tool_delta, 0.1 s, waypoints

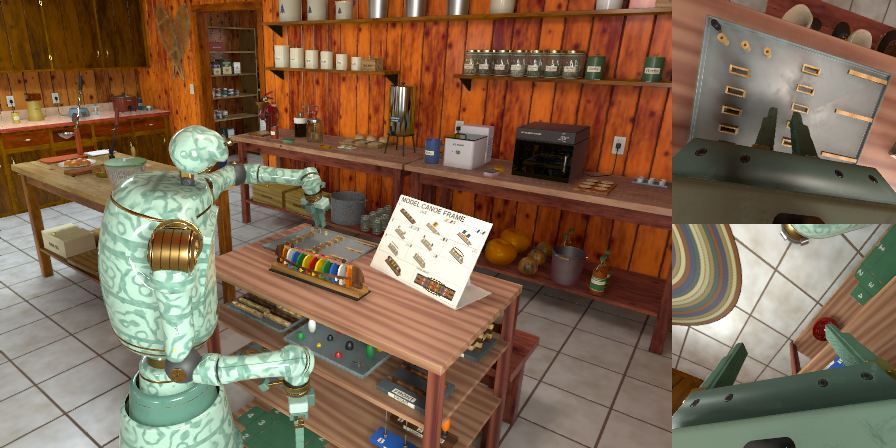R -97 951 1052, 0 100 0, -15 0 99, 110. L -60 670 1879, 18 95 25, 80 0 -60, 20. Base. Camera 1569, 0 34 94, 100 0 0

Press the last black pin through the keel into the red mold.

R501500499500500500500 L548443523500500500500 B501500500
